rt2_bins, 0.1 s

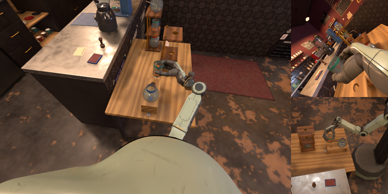R 670 112 219, -9 99 -9, 100 9 1, 52, tips 20 19 149, 27 90 150, 5 91 150, -16 90 146. Camera 99 21 735, 55 17 -82, 29 -96 0

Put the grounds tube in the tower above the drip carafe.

0 139 115 132 128 128 117 172 128 128 128 128 128 128 128 128 128 128 128 128
